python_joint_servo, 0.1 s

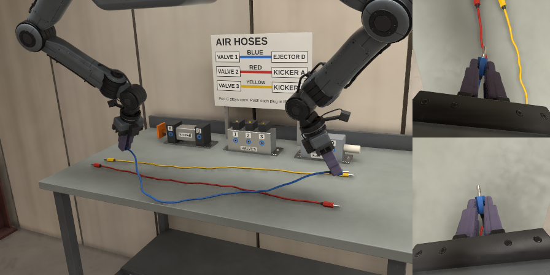R joints -6 60 -57 109 -14 -72 -32, 226 -382 965, 18 -41 -89, -91 -40 1, 14. L joints -5 57 -65 112 -8 -79 -28, 183 339 965, 13 43 -89, 95 -30 0, 14. Torso joints 736. Base. Camera -869 -630 1420, 82 49 -30, 50 -87 -6
right.servo_j([-0.101, 1.044, -0.991, 1.908, -0.252, -1.249, -0.565])
right.gripper.move(0.014)
left.servo_j([-0.081, 0.991, -1.136, 1.958, -0.135, -1.386, -0.480])
left.gripper.move(0.014)
torso.move(0.736)
base.move(0.000, 0.000, 0.000)

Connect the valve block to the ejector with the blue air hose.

right.servo_j([0.005, 1.055, -1.069, 1.909, -0.242, -1.217, -0.685])
right.gripper.move(0.000)
left.servo_j([0.057, 0.949, -1.236, 1.959, -0.177, -1.403, -0.559])
left.gripper.move(0.000)
